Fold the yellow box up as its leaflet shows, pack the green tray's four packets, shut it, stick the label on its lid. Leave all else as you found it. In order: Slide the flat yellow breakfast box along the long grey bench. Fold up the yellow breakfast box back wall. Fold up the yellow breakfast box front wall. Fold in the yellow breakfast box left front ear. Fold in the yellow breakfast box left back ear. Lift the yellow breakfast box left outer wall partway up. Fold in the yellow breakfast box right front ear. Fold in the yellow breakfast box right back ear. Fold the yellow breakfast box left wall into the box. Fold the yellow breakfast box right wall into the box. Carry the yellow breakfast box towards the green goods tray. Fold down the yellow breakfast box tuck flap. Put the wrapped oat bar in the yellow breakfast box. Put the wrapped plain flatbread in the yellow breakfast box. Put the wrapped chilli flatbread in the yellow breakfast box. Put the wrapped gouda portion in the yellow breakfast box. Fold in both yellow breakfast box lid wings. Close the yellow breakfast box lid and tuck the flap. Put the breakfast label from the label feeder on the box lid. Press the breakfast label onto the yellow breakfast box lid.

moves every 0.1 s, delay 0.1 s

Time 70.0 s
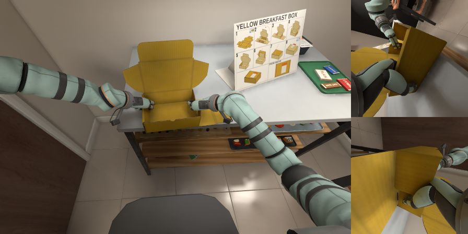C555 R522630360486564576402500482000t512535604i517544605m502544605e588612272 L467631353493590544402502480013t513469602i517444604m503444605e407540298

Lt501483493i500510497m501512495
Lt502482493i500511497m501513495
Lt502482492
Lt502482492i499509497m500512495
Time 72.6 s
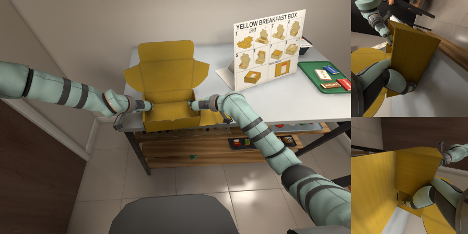C555 R522630360486564576402500482000t513532605i517545606m502545605e588612273 L467633354488585551402500478005t510467603i517450603m504449605e407542299

Rt500499499i500503499m499503499
Rt500492499i500508499m500508500
Rt500485500i500513501m501513501
Rt500478500i500517501m501517501
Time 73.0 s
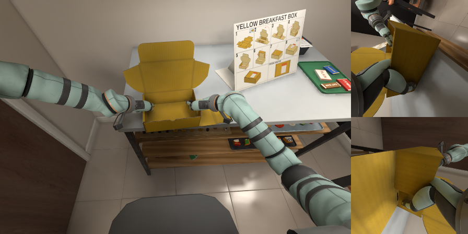C555 R522631360486564576402500482015t513525604i517553605m502553605e588612273 L467633354488585551402500478005t510468603i517450603m504449605e407542299

Rt500481500i500518500m501518500
Rt500489500
Rm501507500
hold
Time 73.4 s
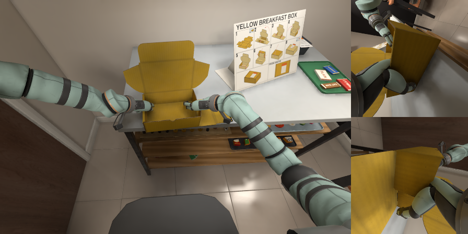C555 R522631360486564576402500482049t512508604i517570605m503570605e588612273 L467633354488585551402500478005t510468603i517450603m504449605e407542299

hold
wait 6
R500500498
R500496494500500500500
R501490489500501500500
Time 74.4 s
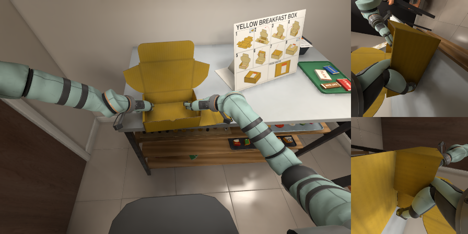C555 R522630360486564576402500482051t512508604i517571605m503571605e588612273 L467633354488585551402500478005t510468603i517450603m504449605e407542299

R503484483499501500500
R504481479499501500500
R504479478499502500500e509501490
R503482481e507501492
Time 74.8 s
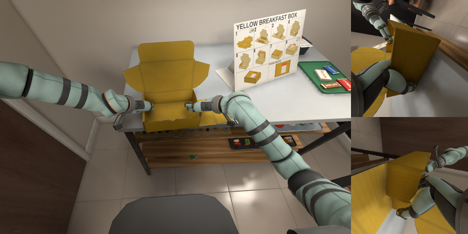C555 R523624353487565575401500483051t512508604i517571605m503571605e592612269 L467633354488585551402500478005t510467603i517450603m504449605e407542299

R502487486499501500500e505499496
R505488491e507496498 Lt502489496
R512484495e512492500
R524485496496499502500e521487499 L499502499
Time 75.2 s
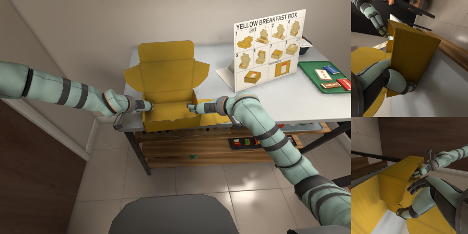C555 R525618346489566575401500485051t512508604i517571605m503571605e596612266 L467633354488585551402500478005t510467603i517450603m504449605e407542299

R538489493489499506500e531481494 L499500499
R546498490482499509500e534478488 L500499498501501500500t503487495i500504499m500506497
R549509488476498512500e529479486 L500499496501502500500
R549515487473498514500e523483487 L500499493501503500500
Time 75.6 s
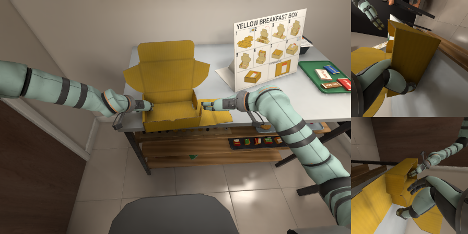C555 R540614343483575564402490485051t513508604i517571605m503571605e608604263 L467632353488585551402499478005t510467603i517450603m504449605e407541298

R548518487473499515500 L500499491501504500500t501492497i500501500m500505498
R548519487472499515500 L500499492501504500500
R549519487472498515500 L500499493501503499500t502491497
R543518489476499513500 L501501495501502499500t502492498
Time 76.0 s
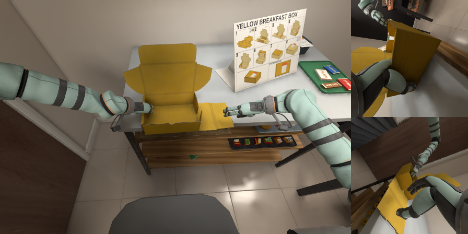C555 R563624335460588524408461494051t513508604i517571605m503571605e617596259 L468632350491585552401499484006t510467603i518449604m504449605e404542297

R533514491481499510500 L500504497t502491497
R520508494488499506500 L499505498t502489496i500503499m500506498
R508503497 Lt502488495i500504499
Lt503487495m500506498
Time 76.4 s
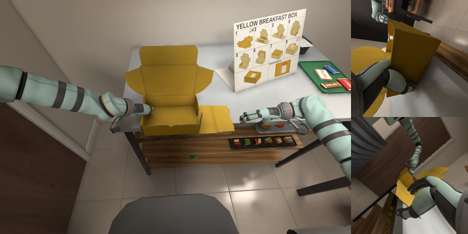C555 R575629332448585503415448503051t513508604i517571605m503571605e617594261 L468633349492585552401500485005t510468603i518450604m504449605e404543297

Lm500507498
L499504499
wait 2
R498499500
hold
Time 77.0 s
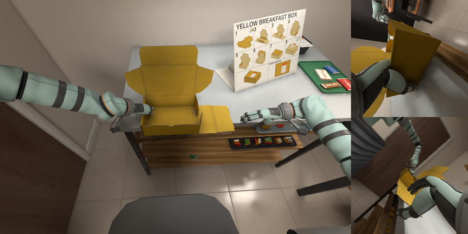C555 R575629332448586503414448503051t513508604i517571605m503571605e617594261 L468633349492585552401500485005t509467603i518450604m503449606e404542298

hold
hold
R491498499500501497500
R481497498501502494500
R469496498503503489500
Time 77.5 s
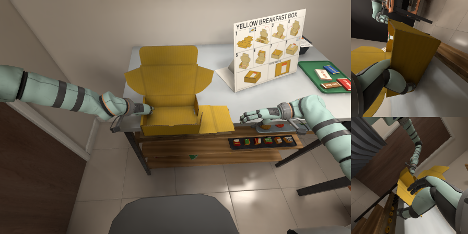C555 R574629332450587503414450504051t513508604i517571605m503571605e617594261 L468633349492585552401500485005t509467603i518450604m503450606e404542298

R458496498503504485500
R453496497504505484500
R452496498504505484500
R452496500503504485500
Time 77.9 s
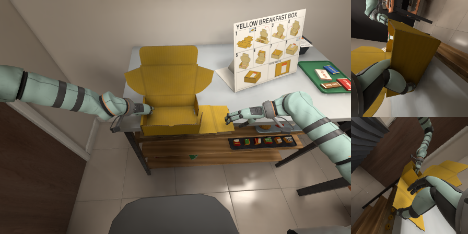C555 R558629331469595509405468507051t513508604i517571605m503571605e618594260 L468633349492585552401500485005t509467603i518450604m503449606e404543298

R455496503502504486500
R467498506499503491500
R478499509495501496500
R480501510492500497500
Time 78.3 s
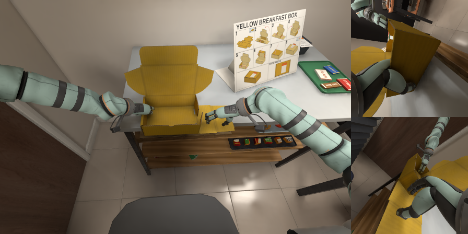C555 R540628333489599511402488513051t513508604i517571605m503571605e612593273 L468633349492585552401500485005t509467603i518450604m503449606e405542298

R476501509491500496500
R472500505494500495500 Lt505487496m501507497
R471498500498500494500e479501520
R471497492499500493500
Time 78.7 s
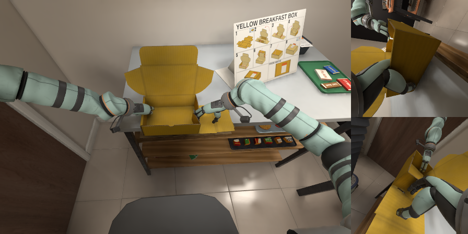C555 R531629336495600501401495513051t513508604i517571605m503571605e605592282 L468633349492585552401500485005t509467603i518450604m503450606e404542297

R473496486499500493500i501499500
R479497483
R486499482500500499500i501499501
R492500487
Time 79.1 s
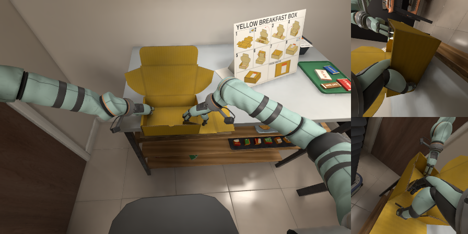C555 R521628331504600500401504513050t512508604i518570605m503571605e600592287 L468633349492585552401500485005t510467604i518450604m504449605e404543298

R498500496
R505499508
R513498518500500501500i500501500
R523499519501500504500
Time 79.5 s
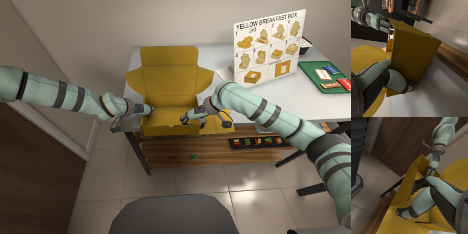C555 R520629330503600500401503514050t513508604i518570606m503571605e599592287 L468633349492585552401500485005t510467604i518450604m504449606e404543298

R530501514501500507500
R531501506502500508500
R527499500504500506500
R522497495506500504500
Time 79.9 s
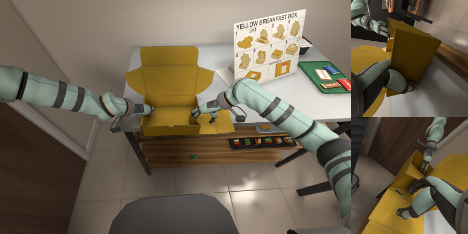C555 R532629336493600502401493513051t512508604i518571606m503571605e607592279 L468633349492585552401500485005t510467604i518450604m504449606e404543297

R519496493507500503500e514504479
R519494494e513500483
R522491495e513494487
R533488494500499504500
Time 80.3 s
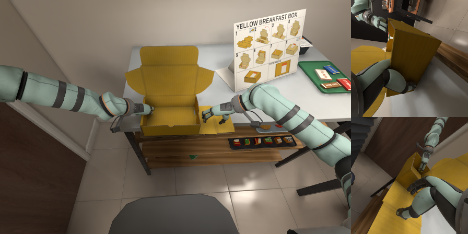C555 R540627334489599509401488513051t513508604i518571606m503571605e612592273 L468633349492585552401500485005t510467604i518450604m504449606e404543298

R544489493499498509500
R550494494498497515500
R552501495498496521500
R550509496498495523500
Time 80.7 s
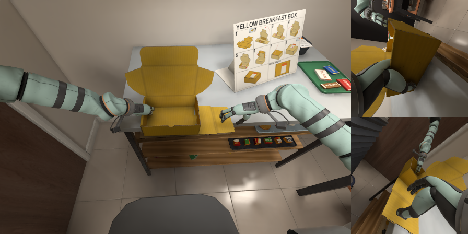C555 R561624331472596507405472510051t513508604i518571606m503571605e621590260 L468633350492585552401500485005t510467604i518450604m504449606e404543298

R543516496498496521500
R524520498499497513500
R506521499
R498513499
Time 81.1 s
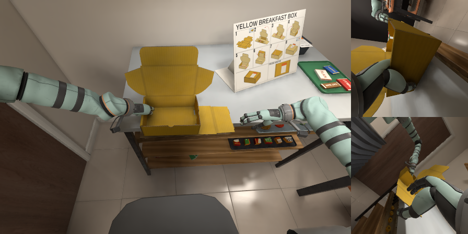C555 R575630330449586504414449506051t513508604i518571606m503571605e618594259 L468633350492585552401500485005t510467604i518450604m504449605e404543298

hold
hold
R499499500
R499501500
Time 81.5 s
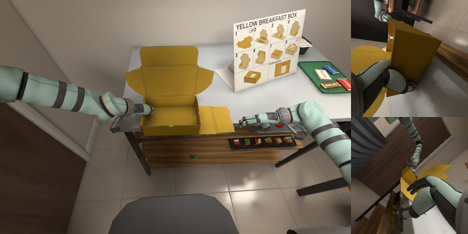C555 R575633330449586503414449505051t513508604i518571606m503571605e617595259 L468633350492585552401500485005t510467604i518450604m504449605e404543298

R499510498500501500500
R498519497
R497523497
R497523497500501500500
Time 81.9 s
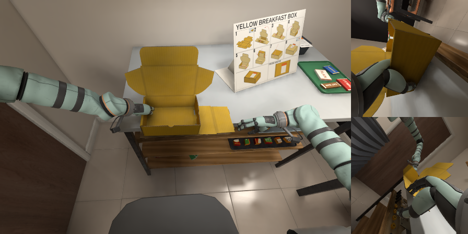C555 R574640329448586504415448506051t513508604i518571606m503571605e616598259 L468633350492585552401500485005t510467604i518450604m504449605e404543298

R491515497500501501500
R485504498500500503500
R487490499500500505500 Lt505487495
R489478500500500506500
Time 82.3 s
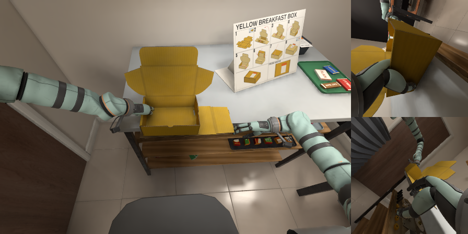C555 R571645329445584504417445507048t513508604i518571606m504565605e612602259 L467633350492585552401500485005t510468604i518451604m504450605e404543298

R487467501501500507500m500509501e501500497
R482459503501500507500m500511501e499503497 Lt506485494i499502499m500505498
R474455504500504506500m500509501e499504494 Lt506484494
R466455504501507506500e499504493
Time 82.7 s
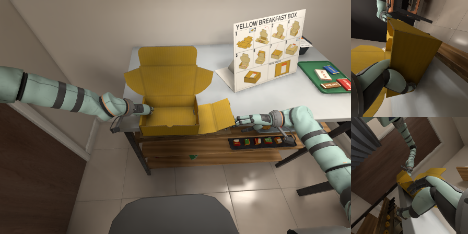C555 R565630330437578506423437507051t513508604i518571606m504571605e613602257 L468633350492585552401500485005t510468604i517451603m504450605e404543298

R461460506503505506500m499503500 Lt506485494
R459467511504501505500
R458475517505498502500m499500499
R457482520507496498500
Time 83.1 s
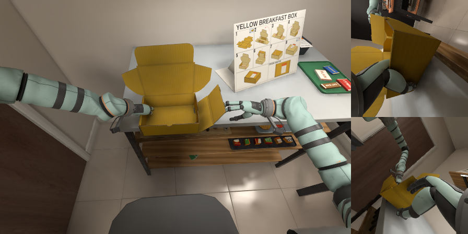C555 R548614334432573512428431508052t513508604i518571606m503574605e611604258 L468633350492585553401500485005t510468604i517451603m504450605e404543298

R456490522508496495500m500499500
R458496523508497493500
R463501521507498490500m500498500
R469505518507500487500i500500499
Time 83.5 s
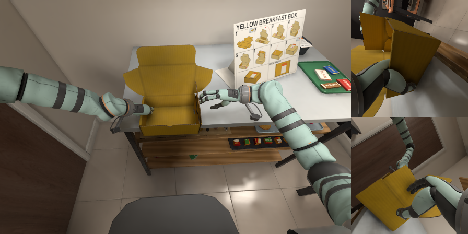C555 R528612345440578517420440495051t512508604i518569606m503573605e600603276 L468633349492585552401500485005t510468603i517451603m504450605e404543297

R475509513507503484500
R481513509506505480500i499503499
R486516505505506477500i499503500
R490517503506507476500
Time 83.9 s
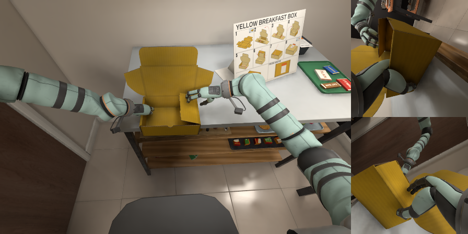C555 R520617350461588526408461495051t512508604i518570605m503571605e596601281 L468633349491585552401499485005t510468604i517451603m504450605e404543298

R495516502506507478500
R498514501506506482500
R500509500504504490500
hold
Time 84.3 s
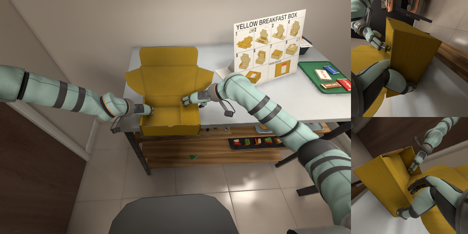C555 R519623351490593536401489502052t512508604i517572605m503571605e596597286 L468633349491585552401499485005t510468603i517451603m504450605e405543298

R501501500500500499500
R500500500i501498501
hold
R500500500500500499500t500504500i501499500m501497500
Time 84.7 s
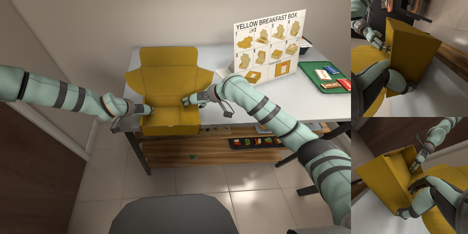C555 R520624351491593536401490502051t512508604i517572605m503571605e596597286 L468633349491585552401499485005t510468603i517451603m504450605e405543298

R497503501501501497500t500506500m501495500
R495505501501501496500i500501500
R496507500502501495500t500505500m500500501
R499508500504502495500t500506500i500495500m500499500
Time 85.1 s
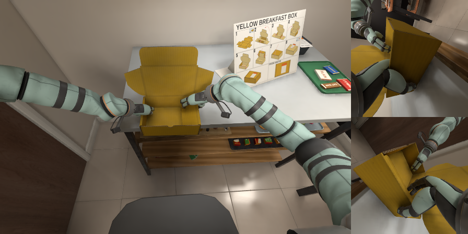C555 R519625351496592538400494504046t512511604i518573605m504568605e595597286 L468633349491585552401499485005t510468603i517451603m504450605e405543298

R500508499503502496500t501507500i500494500m500498500
R501507499502501496500i500494500
R501506499502501496500t502509499i500494500m500497500
R502506499502501497500t502510499i500494500m500496500
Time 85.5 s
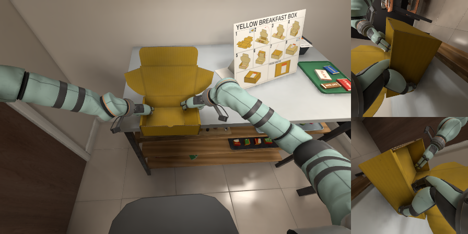C555 R519629351503591542400500506040t512514604i518568605m504566605e594599286 L468633349491585552401499485005t510468603i517451603m504450605e405543298

R502505499501501498500t502511498i500494499m500496499
R502504500500501498500t501512498i500493499m500495499
R502503500t501512498i500493499m500495499
R502502499t502512498i500493500
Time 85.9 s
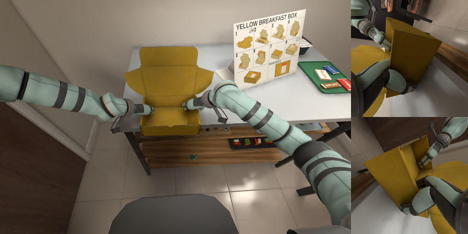C555 R520630351507590543400504507029t512521604i517563605m504561604e594599285 L468633350491585552401499485005t510468603i517451603m504450605e405543298

R503502499500500501500t502512497i500493499m500496499
R503501500500499502500t502513497i500492499m500495500
R503500500500499502500t502513496i500491498m500494499
R503499500500499502500t502513497i500490498
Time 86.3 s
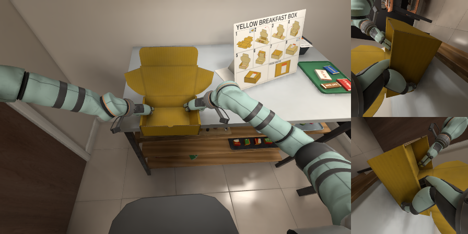C555 R522631351505590543400502507023t512525603i518561605m504560605e595599284 L468633349491585552401499485005t510468603i517451603m504450605e405543298

R504499500500499502500t502514496i500488497m500492498
R504499500500499502500t502515496m500492498
R504499500500499502500t502515495i499487496m500491497
R504499500500499502500t502515495i499486496m500490497
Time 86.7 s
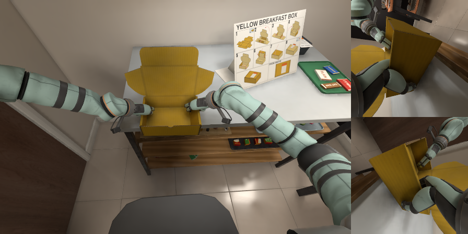C555 R523631351501590544400499505020t513527603i518560605m504560605e597599283 L468633349491585552401499485005t510468603i517451603m504450605e405543298

hold
Rt502516494i500484496m500489497
hold
Rt502518493i499483495m500488496
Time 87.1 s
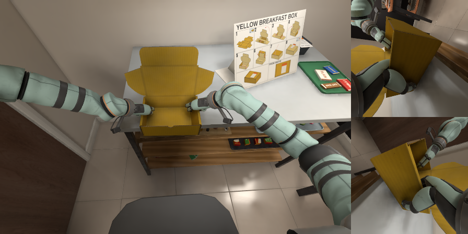C555 R523631351500590544400498504016t513529603i518558605m503558605e597599283 L468633349491585552401499485005t510468603i517451603m504450605e405543298

Rt502519493i499484495
Rt502519492i499485495m501489496
Rt502520491i500485495m501490496
Rt502520491m501491497
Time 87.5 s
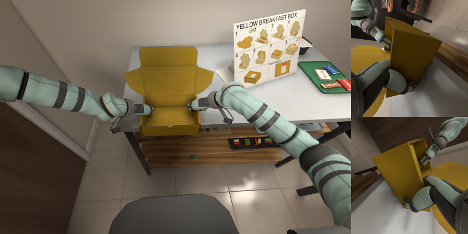C555 R524631351500590544400498504005t513534602i517550603m504551603e597599282 L468633349491585552401499485005t510468603i517451603m504450605e405543298

Rt503520491i499488496m500491497 Lt505485494i500501500
Rt503522489i499487494m500490496
Rt503524488i499486494m500489496
R500500500t503526486i500485493m500489495
R501500500500500501500
R502499500500499502500i499484493m500488494
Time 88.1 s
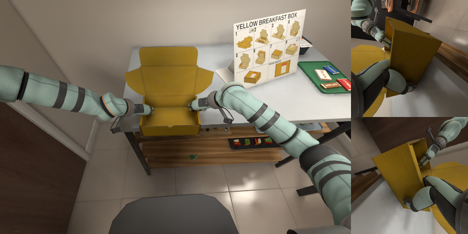C555 R524631351500590544400498504004t513534602i518549603m504551604e597599282 L468633349491585552401499485005t510468603i517451604m504450605e405543298

R502498500500499502500t503520491i498488496m501490496
Rt503523489i499485494m501488495
Rt504526486i500482492m502486494
Rt505529483i499479490m501484492
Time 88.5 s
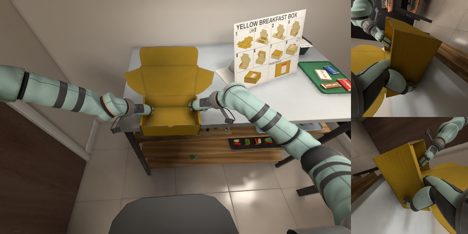C555 R524631351497590543400495503004t513535602i517550604m503552605e598599282 L468633349491585552401499485005t510468603i517451604m504450605e405543298

hold
R500501500502501499500t502523487i497483492m500487493
R499503499505502496500t502519491i498486494m500489495
R499505499506502495500t501516493i499489495
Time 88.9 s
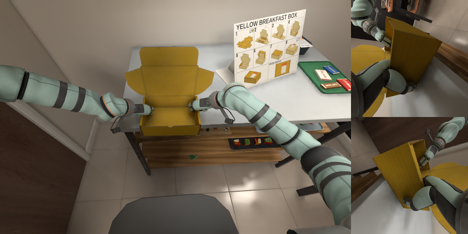C555 R524631351498590544400495504003t513535602i518550604m504551605e598600281 L468633349491585552401499485005t510468603i517451604m504450605e405543298

R499508499506502496500t502514494i499490496m499490495
R500511500505501498500t502513495i500492497m500491496
R501513500t503512495i500493498m501492496
R501512500i500494498m501493497
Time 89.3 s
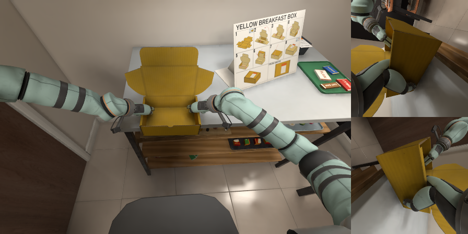C555 R524632352503585552400500506004t511533603i517549604m503550604e597602280 L468633350491585552401499485005t510468603i517450604m504450605e405543299

R501513501m501496499
hold
R502511501501500499500t504513495
R502509501m500496499
